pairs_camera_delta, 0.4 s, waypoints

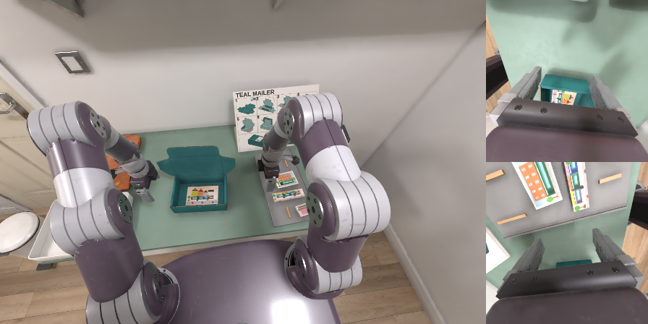R 100 66 833, -1 59 81, 12 81 -58, 94. L -360 102 808, 0 58 81, -4 -81 58, 94. Base. Head -10 54. Camera 841, 0 -58 -81

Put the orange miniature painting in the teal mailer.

R: position x=+99 y=-45 z=+28 rotation rx=+0.3 ry=-4.4 rz=-6.9 | L: position x=+0 y=+0 z=+0 rotation rx=+0.0 ry=+0.0 rz=+0.0 | base forward=+0 left=+0 turn_left=+0.0
